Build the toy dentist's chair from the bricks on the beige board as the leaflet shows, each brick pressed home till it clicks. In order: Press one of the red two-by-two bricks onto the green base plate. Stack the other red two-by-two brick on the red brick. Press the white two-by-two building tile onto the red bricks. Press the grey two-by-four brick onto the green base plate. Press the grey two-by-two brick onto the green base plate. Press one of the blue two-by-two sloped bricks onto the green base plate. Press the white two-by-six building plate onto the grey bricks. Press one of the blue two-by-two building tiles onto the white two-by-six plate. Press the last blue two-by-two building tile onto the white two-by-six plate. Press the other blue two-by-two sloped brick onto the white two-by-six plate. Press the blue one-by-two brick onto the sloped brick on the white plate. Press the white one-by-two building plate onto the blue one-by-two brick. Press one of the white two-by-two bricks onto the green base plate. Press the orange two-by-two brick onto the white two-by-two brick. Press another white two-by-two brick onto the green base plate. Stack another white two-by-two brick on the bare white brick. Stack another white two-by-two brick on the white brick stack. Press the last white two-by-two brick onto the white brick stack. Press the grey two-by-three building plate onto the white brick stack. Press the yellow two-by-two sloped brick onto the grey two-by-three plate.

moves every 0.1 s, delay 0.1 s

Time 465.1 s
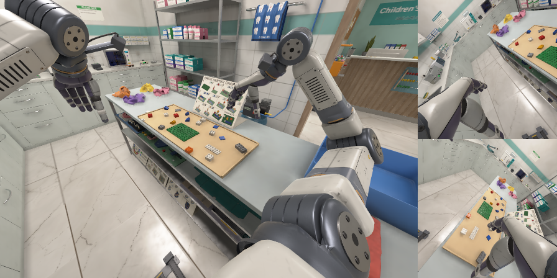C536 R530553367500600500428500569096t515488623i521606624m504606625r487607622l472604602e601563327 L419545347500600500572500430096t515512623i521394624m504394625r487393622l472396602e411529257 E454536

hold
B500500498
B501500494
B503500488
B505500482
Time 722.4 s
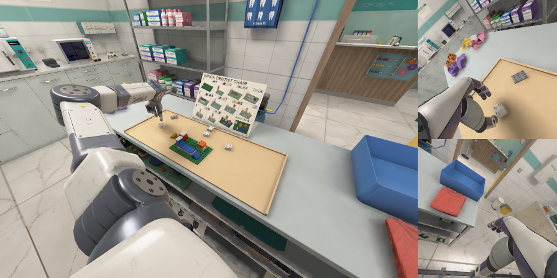C540 R634553179500600500579500562096t515488623i521606624m504606625r487607622l472604602e584562115 L427608437500600500557500418044t515483625i524424625m506423626r490459565l479461560e413544339 E552539

L500514501
L500527501
L501532501
L500525501
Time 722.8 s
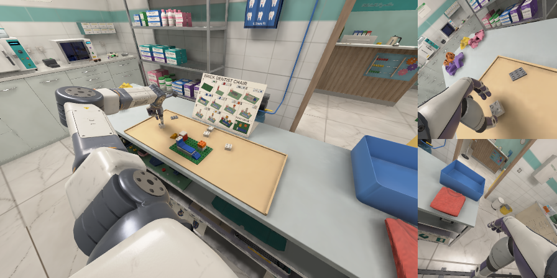C540 R634553179500600500579500562096t515488623i521606624m504606625r487607622l472604602e584562115 L427616437500600500557500418044t515483625i524424625m506423626r490459565l479461560e414546340 E552539

L500517500
L500511499
hold
hold
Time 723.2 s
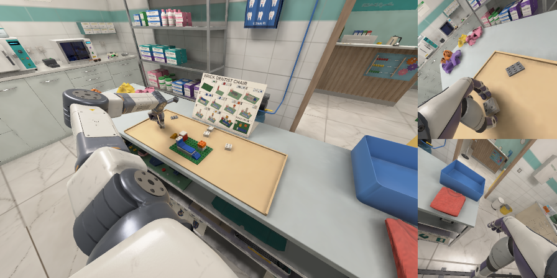C540 R634553179500600500579500562096t515488623i521606624m504606625r487607622l472604602e584562116 L427621437500600500557500418044t515483625i524424625m506423626r490459565l479461560e415548341 E552539

hold
Lt500487500i500512500m500513500
L500500500
Lt500488500i500511500m500511500
Lt501489497i499504499m500504498l500500499
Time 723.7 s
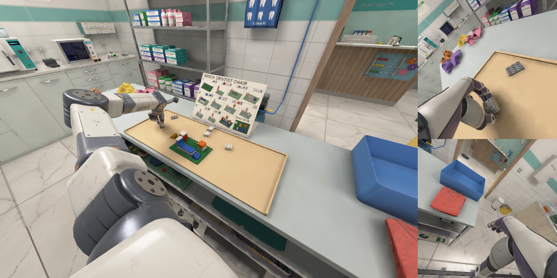C540 R634553179500600500579500562096t515488623i521606624m504606625r487607622l472604602e584562115 L427621437500600500557500418028t515476625i524432626m506432627r490459565l479461560e415548341 E552539

Lt503475491i498510496m500510494r500500497l500500497
Lt504466486i498515494m499515492
L500497500r500500497l501500497
L500491500t504466486i498518494m499517493r500500497l501499498
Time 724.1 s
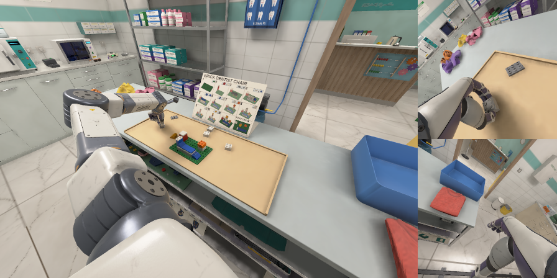C540 R634553179500600500579500562096t515488623i521606624m504606625r487607622l472604602e584562115 L427622437500600500557500418026t515473624i524432625m506432625r490459563l479461557e415548341 E552539

L503480498t504466485m500518492l501499498
L508468494r500500497l500500498
L509468493l500500498
L505481495t503466486r500499497l500500498
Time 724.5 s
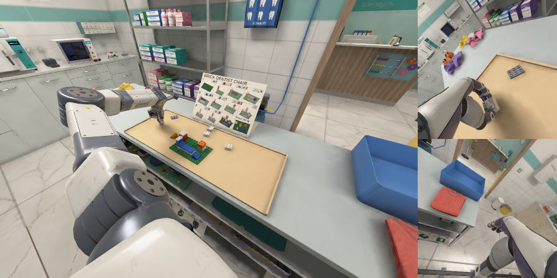C540 R634553179500600500579500562096t515488623i521606624m504606625r487607622l472604602e584562115 L429612436500600501556500417025t515473624i524432625m507432625r490459560l479460554e413544338 E552539

L502495498499500500500
Lt503467486r500499498l500499498
Li498517495m498517493r500499498
L501500499500502500500t504468487
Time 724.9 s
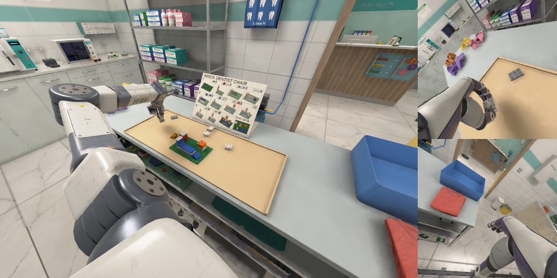C540 R634553179500600500579500562096t515488623i521606624m504606625r487607622l472604602e584562115 L430610435500600500557500418025t515473624i524432625m507432625r490458557l478459552e413543338 E552539

L510495492500511500500
L521491483500522500500e488483484
L533488473501528499500
L540488466501530499500t503469488m499516494r499499500l500499499
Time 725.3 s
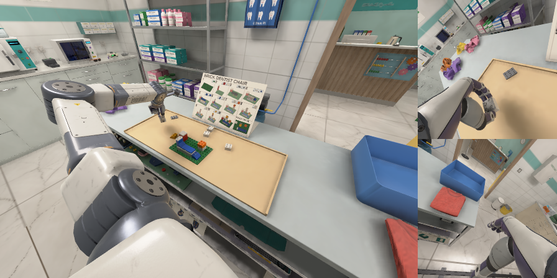C540 R634553179500600500579500562096t515488623i521606624m504606625r487607622l472604602e584562115 L435607430500600500540500408025t515473624i524432625m506432625r490458556l478459551e409538333 E552539

L545490463500530499500
L546493462499530499500
L547495462499530499500
L546497463500530499500
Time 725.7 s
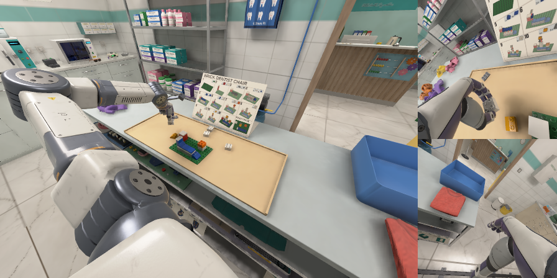C540 R634553179500600500579500562096t515488623i521606624m504606625r487607622l472604602e584562116 L453604416500600501500501400026t515473624i524432625m506432625r490457556l478458551e405531326 E552539

L546501463500530499500
L546506463500530499500
L543516466499530499500
L537525470499528499500
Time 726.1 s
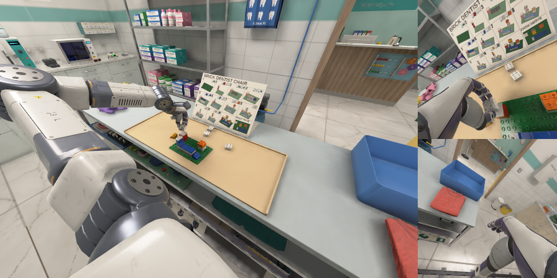C540 R634553180500600500579500562096t515488623i521606624m504606625r487607622l472604602e584562116 L473606400501600501455501411026t515473624i524432625m506432625r490457556l478458551e404530324 E552539

L524531481499518499500
L511530491500508499500
L502520498
hold
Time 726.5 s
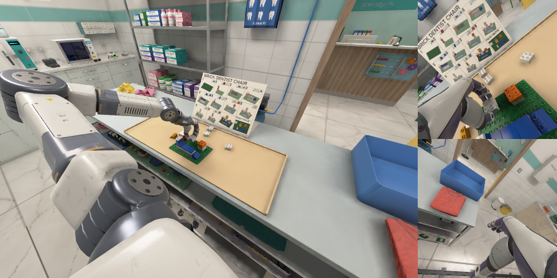C540 R634552179500600500579500562096t515488623i521606624m504606625r487607622l472604602e584562115 L479617394502600500440501420026t515473624i524432625m506432625r490457556l478458551e406533327 E552539

hold
hold
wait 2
L500499501
hold
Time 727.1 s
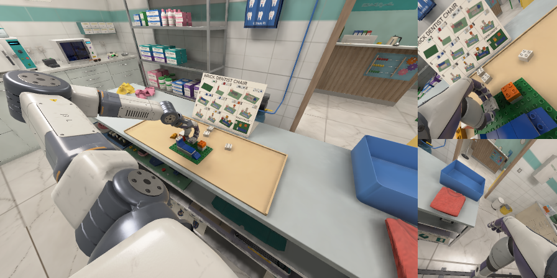C540 R634553179500600500579500562096t515488623i521606624m504606625r487607622l472604602e584562115 L479617394502600500441501420026t515473624i524432625m506432625r490457556l478458551e406534328 E552539

hold
hold
L500504499500500499500t503470489i498516495
L500508499499500498500
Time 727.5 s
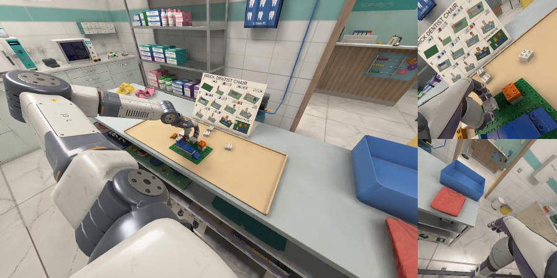C540 R634553179500600500579500562096t515488623i521606624m504606625r487607622l472604602e584562116 L479617394502600500441501420026t515473624i524432625m506432625r490457556l478458551e406534328 E552539

L500508499499499498500
L500505501
L499502501500501500500
L498501502500503500500
